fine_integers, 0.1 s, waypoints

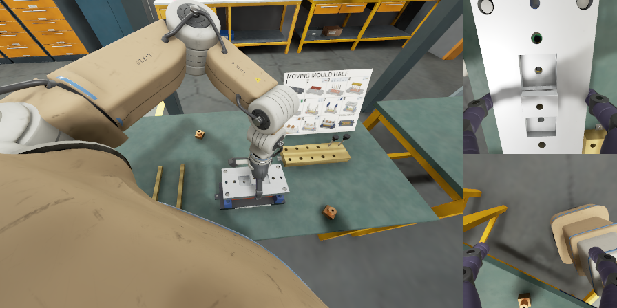R 288 -419 172, 0 0 -100, -94 34 0, 123, tips 0 -70 146, 0 69 147. L 314 114 130, 0 0 -100, 76 65 0, 103, tips 0 60 146, 0 -59 147. Base. Head 35 55. Camera 75 39 631, 47 33 -82, 58 -82 0
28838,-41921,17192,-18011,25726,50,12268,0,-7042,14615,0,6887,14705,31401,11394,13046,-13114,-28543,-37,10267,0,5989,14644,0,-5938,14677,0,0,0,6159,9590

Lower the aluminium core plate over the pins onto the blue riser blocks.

28857,-41865,17202,-17924,25630,114,12355,0,-7034,14619,0,6974,14732,31417,11455,11922,-13019,-28635,-31,8789,0,1848,14253,0,172,13475,-6,47,-7,6157,9591
